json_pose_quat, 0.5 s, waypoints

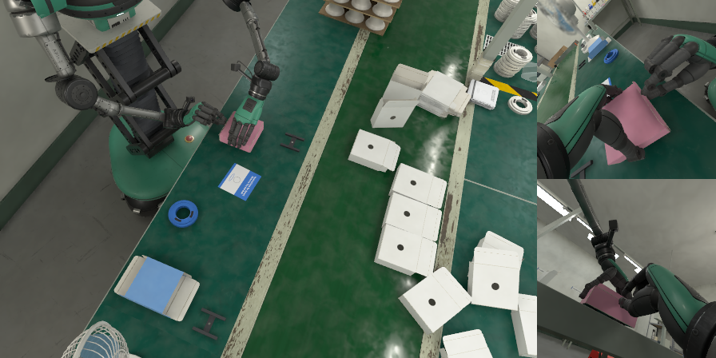R 450 45 50, 94 33 -11, 11 4 99, 0, tips 15 38 124, 16 57 125, 6 44 74, -10 40 66, -21 39 59. L 514 71 30, -3 -7 -100, -24 97 -6, 96, tips 15 16 120, 21 -113 121, 4 -109 123, -13 -107 122, -28 -104 102. Base. Camera 1061 -484 1039, -30 41 -86, 74 67 6
{"right": {"position": [0.450, 0.045, 0.050], "rotation": [0.385, 0.430, 0.609, 0.544], "gripper": 0.000, "thumb": [0.015, 0.038, 0.124], "index": [0.016, 0.057, 0.125], "middle": [0.006, 0.044, 0.074], "ring": [-0.010, 0.040, 0.066], "little": [-0.021, 0.039, 0.059]}, "left": {"position": [0.514, 0.071, 0.030], "rotation": [0.017, 0.121, -0.992, 0.034], "gripper": 0.096, "thumb": [0.015, 0.016, 0.120], "index": [0.021, -0.113, 0.121], "middle": [0.004, -0.109, 0.123], "ring": [-0.013, -0.107, 0.122], "little": [-0.028, -0.104, 0.102]}, "base": [0.000, 0.000, 0.000]}

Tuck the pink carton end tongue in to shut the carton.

{"right": {"position": [0.457, 0.046, 0.048], "rotation": [0.275, 0.506, 0.721, 0.386], "thumb": [0.015, 0.035, 0.125], "index": [0.016, 0.056, 0.125]}, "left": {"position": [0.513, 0.071, 0.028], "rotation": [0.020, 0.120, -0.992, 0.030], "thumb": [0.014, 0.011, 0.121], "index": [0.021, -0.106, 0.124], "middle": [0.004, -0.108, 0.123], "ring": [-0.012, -0.101, 0.123]}}
